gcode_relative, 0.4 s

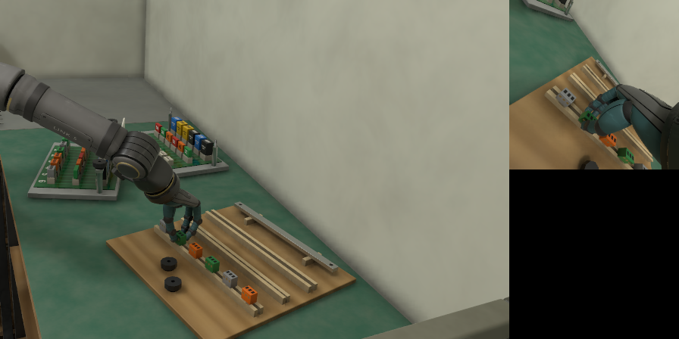R 543 -314 42, 0 0 -100, 98 22 0, 12, tips 13 26 105, 20 50 106, 6 51 106. Base. Camera 196 -1181 590, 45 80 -39, 89 -45 11

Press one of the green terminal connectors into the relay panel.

G91 G1 X0.0 Y0.0 Z0.0 A0.0 B0.0 C0.0 S0.0
M100 (thumb) 0.9 10.2 -3.6
M100 (index) -0.6 -2.9 -1.8
M100 (middle) -1.0 -2.2 -1.9
